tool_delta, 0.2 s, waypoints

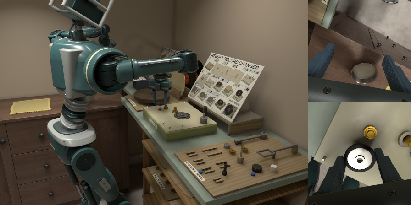R 38 480 1308, 0 100 0, 92 0 -39, 49. L -295 331 1560, 0 100 0, -80 0 -60, 80. Base. Camera 583, 0 35 94, 100 -1 0

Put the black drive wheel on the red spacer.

R500501513500500500490 B499500500
